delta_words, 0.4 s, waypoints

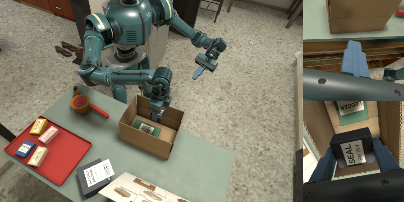R 64 639 443, 1 100 1, 40 -1 92, 59. L 266 646 678, -58 54 -62, -73 0 68, 0. Base. Camera 893, 4 79 62, 100 -6 0

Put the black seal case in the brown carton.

R right 50 down 1 near 16 tipnear 1 close 10 L right 0 tipaway 0 open 1 B500500500
